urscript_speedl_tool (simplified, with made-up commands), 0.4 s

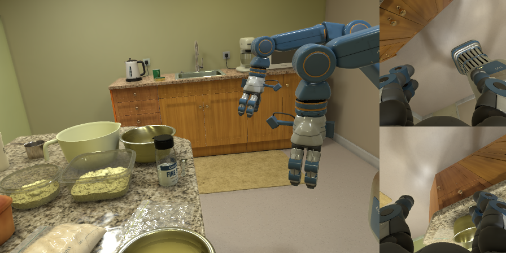R 202 272 1016, -21 98 -6, -46 -15 -88, 98, tips 0 -61 117, 15 60 118, -15 60 118. L 233 288 566, 0 100 0, 50 0 86, 92, tips 0 58 116, 15 -56 117, -15 -56 117. Camera 1338, -2 30 95, 100 8 0

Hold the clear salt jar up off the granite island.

right: speedl(in_tool([-0.023, 0.126, 0.038, -0.57, -0.35, 1.11]), a=5)
right: rq_move(58)
right: set_thumb([0.000, 0.000, -0.006])
right: set_index([0.000, 0.002, -0.005])
right: set_middle([0.000, 0.002, -0.005])
left: speedl(in_tool([0.027, 0.046, -0.043, 0.00, 0.00, 1.23]), a=5)
left: rq_move(76)
left: set_thumb([0.000, -0.006, 0.002])
left: set_index([0.000, 0.003, 0.001])
left: set_middle([0.000, 0.003, 0.001])
